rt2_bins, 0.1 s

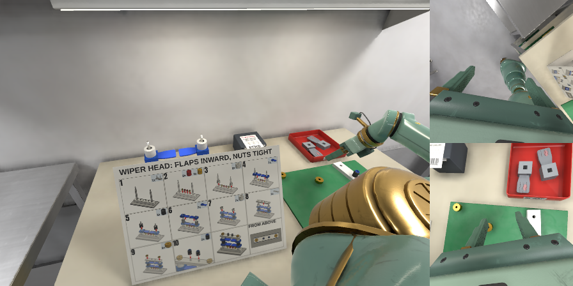R 136 -785 117, 49 -15 -86, -31 -95 -1, 60. L 424 304 402, 0 0 -100, 0 -100 0, 110. Base. Head -49 35. Camera 105 -66 570, 54 -61 -58, -75 -66 0

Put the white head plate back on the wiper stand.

0 109 121 122 128 128 119 117 128 128 128 128 128 128 0 128 128 128 128 128
